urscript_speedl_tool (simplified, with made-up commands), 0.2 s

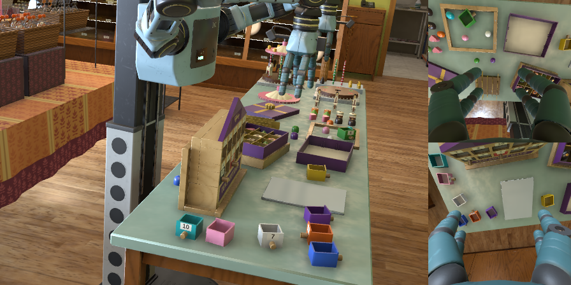R 223 267 1273, 0 100 0, 38 0 92, 112, tips 19 -66 131, 19 66 131, -19 66 131, -19 -66 131. L 383 267 1813, 0 100 0, -21 0 -98, 54, tips 19 35 131, 19 -35 131, -19 -35 131, -19 35 131. Base. Camera 582, 3 32 95, 100 -9 0

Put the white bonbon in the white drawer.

right: speedl(in_tool([0.000, -0.003, 0.001, 0.00, 0.00, 0.00]), a=5)
right: rq_move(0)
right: set_thumb([0.000, 0.000, 0.000])
right: set_index([0.000, 0.000, 0.000])
right: set_middle([0.000, 0.000, 0.000])
right: set_ring([0.000, 0.000, 0.000])
left: speedl(in_tool([-0.001, 0.003, -0.001, 0.00, 0.00, 0.00]), a=5)
left: rq_move(132)
left: set_thumb([0.000, 0.000, 0.000])
left: set_index([0.000, 0.000, 0.000])
left: set_middle([0.000, 0.000, 0.000])
left: set_ring([0.000, 0.000, 0.000])
set_base([0.055, 0.266, 0.26])
